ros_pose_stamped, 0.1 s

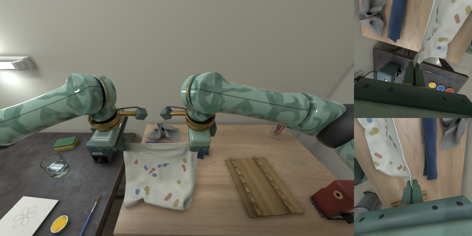R 472 -55 988, 20 -1 -98, 98 -1 20, 2. L 476 174 986, 21 0 -98, -98 0 -21, 2. Base. Head 0 36. Camera 188 0 1308, 81 0 -59, 0 -100 0
right_pose: {position: {x: 0.4723, y: -0.0549, z: 0.9877}, orientation: {x: 0.706, y: 0.702, z: 0.069, w: 0.072}}
right_gripper: {position: 0.0020}
left_pose: {position: {x: 0.4757, y: 0.1740, z: 0.9859}, orientation: {x: -0.702, y: 0.705, z: -0.072, w: 0.076}}
left_gripper: {position: 0.0020}
base: {forward: 0.0000, left: 0.0000, turn_left: 0.000}
head: {pan: 0.001, tilt: 0.629}

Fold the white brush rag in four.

right_pose: {position: {x: 0.4902, y: -0.0548, z: 0.9753}, orientation: {x: 0.706, y: 0.701, z: 0.070, w: 0.073}}
right_gripper: {position: 0.0030}
left_pose: {position: {x: 0.4939, y: 0.1742, z: 0.9727}, orientation: {x: -0.703, y: 0.703, z: -0.074, w: 0.077}}
left_gripper: {position: 0.0030}
base: {forward: 0.0000, left: -0.0002, turn_left: 0.000}
head: {pan: 0.001, tilt: 0.631}
